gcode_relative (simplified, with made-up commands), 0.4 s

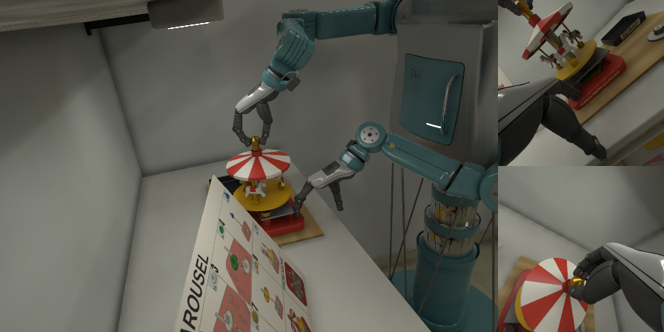R 562 -28 1040, 0 0 -100, 92 -40 0, 20, tips 16 30 124, 24 64 125, 6 65 125. L 429 23 837, 15 0 -99, -99 0 -15, 96, tips 15 12 123, 23 -106 124, 6 -107 125. Base. Camera 700 712 1338, -14 -89 -44, -97 21 -13

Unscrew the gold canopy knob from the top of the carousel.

T1 G91 G1 X-0.2 Y0.3 Z-0.4 A0.4 B0.3 C45.9 S4.0
T1 M100 (index) -0.6 -1.9 -0.2
T1 M100 (middle) 0.0 -2.6 -0.3
T2 M100 (middle) -1.0 0.5 0.1
